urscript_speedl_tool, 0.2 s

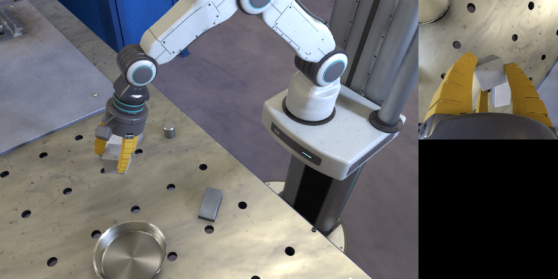R -214 648 554, -30 94 -15, -95 -28 15, 59. Camera 747, 0 73 69, 100 0 0

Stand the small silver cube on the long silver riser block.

speedl(in_tool([-0.210, 0.068, -0.015, -0.07, -0.10, 0.36]), a=5)
rq_move(156)
